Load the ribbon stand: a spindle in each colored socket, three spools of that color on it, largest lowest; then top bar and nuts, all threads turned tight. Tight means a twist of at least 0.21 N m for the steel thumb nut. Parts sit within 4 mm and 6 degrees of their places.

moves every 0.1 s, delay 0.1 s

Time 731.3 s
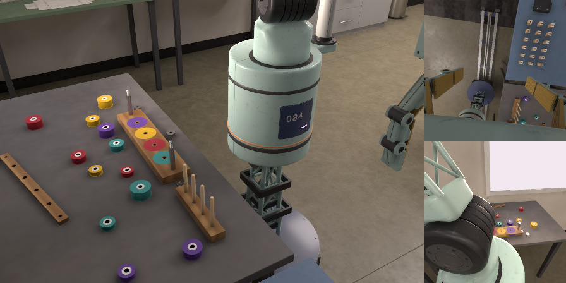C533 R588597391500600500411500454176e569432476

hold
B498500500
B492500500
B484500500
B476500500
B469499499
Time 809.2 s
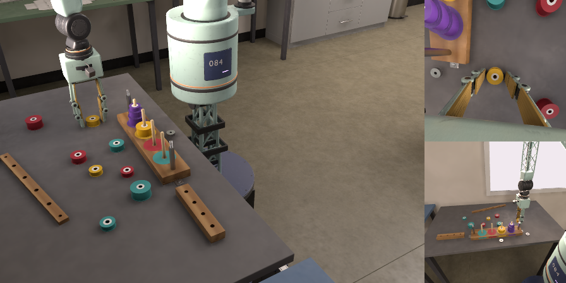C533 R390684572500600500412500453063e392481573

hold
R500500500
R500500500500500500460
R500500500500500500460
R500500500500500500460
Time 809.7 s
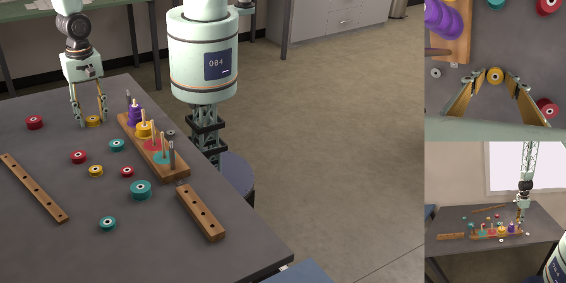C533 R390684572500600500412500453062e392482573

R500500500500500500460
R500500500500500500490
R500500500500500500490
R500495500500500500490
R501486499
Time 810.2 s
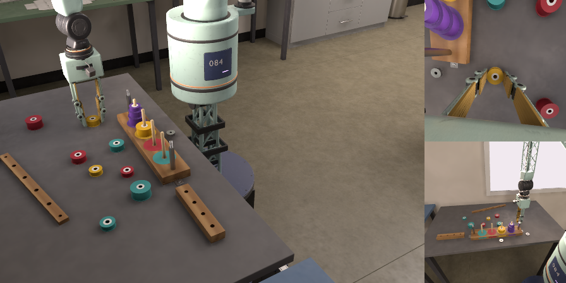C533 R390684572500600500412500453048e392482573

R509477495
R521472489
R529470484
R533469482
R534469481
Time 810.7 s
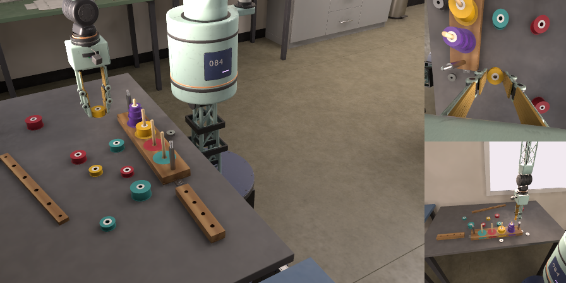C533 R400670567499600499412499453048e404470574

R535469481
R536469480
R537472479501500499500
R539477477
R541483476
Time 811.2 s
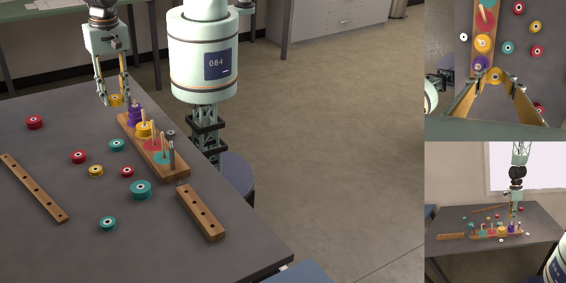C533 R419655556499600500412499453048e428454572

R542488477
R542493478
R535499482
R523506487
R512508493
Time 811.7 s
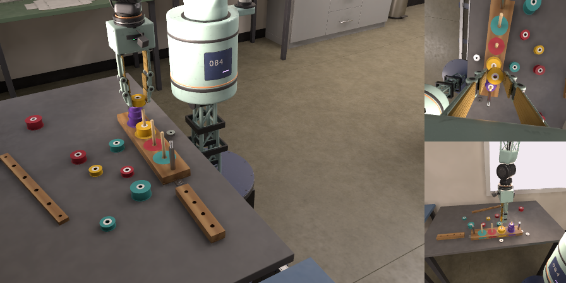C533 R440650545499600500412499452048e449450566

hold
hold
hold
hold
R500505499
